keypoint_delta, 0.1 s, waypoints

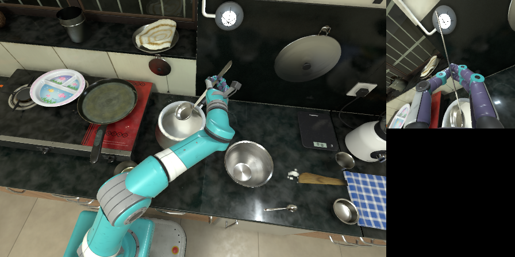R 81 482 474, 6 13 99, 83 55 -13, 0, tips 0 -4 121, 10 4 122, -10 7 123. Camera 895, 1 86 51, 100 -1 0

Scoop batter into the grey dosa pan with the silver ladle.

R499501502498499499498499500t500527479i500479488m500473483
